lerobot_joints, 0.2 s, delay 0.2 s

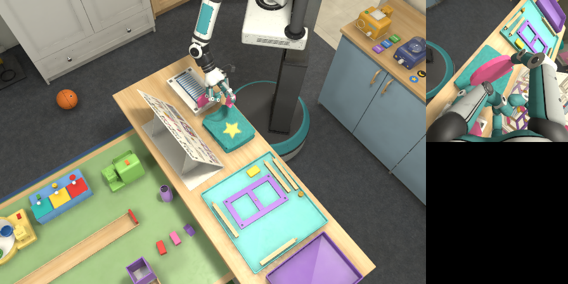R joints -52 37 120 69 47 -41, 192 455 182, -54 43 -73, 77 61 -21, 39, tips 0 28 100, 51 -17 147, 16 22 108, -16 22 108, -52 -16 147. Torso joints 801. Base. Camera 32 1398 1518, 12 -47 -87, -98 -19 -3
{"j1.pos": -52.4, "j2.pos": 37.4, "j3.pos": 120.1, "j4.pos": 68.9, "j5.pos": 47.3, "j6.pos": -41.5, "grip.pos": 24, "thumb_x.pos": 0.0, "thumb_y.pos": 27.7, "thumb_z.pos": 100.5, "index_x.pos": 50.8, "index_y.pos": -17.5, "index_z.pos": 147.2, "middle_x.pos": 15.6, "middle_y.pos": 22.3, "middle_z.pos": 107.8, "ring_x.pos": -15.8, "ring_y.pos": 22.1, "ring_z.pos": 108.1, "little_x.pos": -52.2, "little_y.pos": -16.1, "little_z.pos": 147.2, "t1.pos": 801.3, "forward.pos": 0.0, "left.pos": 0.0, "turn_left.pos": 0.0}

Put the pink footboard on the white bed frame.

{"j1.pos": -40.8, "j2.pos": 39.6, "j3.pos": 120.3, "j4.pos": 63.3, "j5.pos": 52.1, "j6.pos": -30.4, "grip.pos": 24, "thumb_x.pos": 0.0, "thumb_y.pos": 27.6, "thumb_z.pos": 100.6, "index_x.pos": 37.1, "index_y.pos": -16.1, "index_z.pos": 145.2, "middle_x.pos": 15.5, "middle_y.pos": 22.3, "middle_z.pos": 107.9, "ring_x.pos": -15.6, "ring_y.pos": 21.4, "ring_z.pos": 109.1, "little_x.pos": -39.7, "little_y.pos": -15.0, "little_z.pos": 145.7, "t1.pos": 801.3, "forward.pos": 0.0, "left.pos": -0.1, "turn_left.pos": 0.0}
